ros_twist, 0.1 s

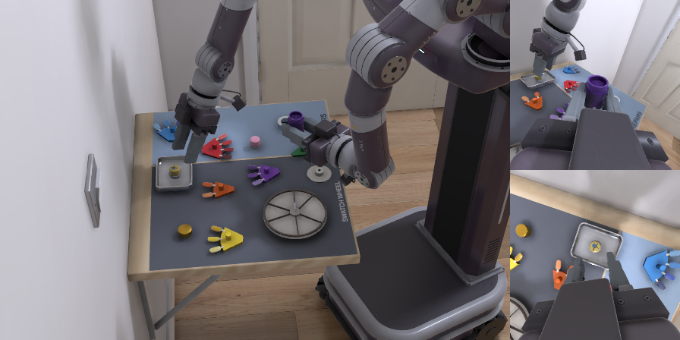R 600 -121 65, 41 5 -91, 12 -99 0, 42. L 389 -10 134, 27 -95 -13, -96 -27 0, 33. Base. Camera 990 1103 1244, -30 -65 -70, -90 44 -3

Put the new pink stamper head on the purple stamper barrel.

right_twist: {linear: {x: -0.191, y: -0.014, z: 0.027}, angular: {x: 0.09, y: 0.05, z: 0.08}}
right_gripper: {position: 0.042}
left_twist: {linear: {x: 0.000, y: 0.000, z: 0.000}, angular: {x: 0.00, y: 0.00, z: 0.00}}
left_gripper: {position: 0.000}
cmd_vel: {linear: {x: 0.000, y: 0.000}, angular: {z: 0.00}}
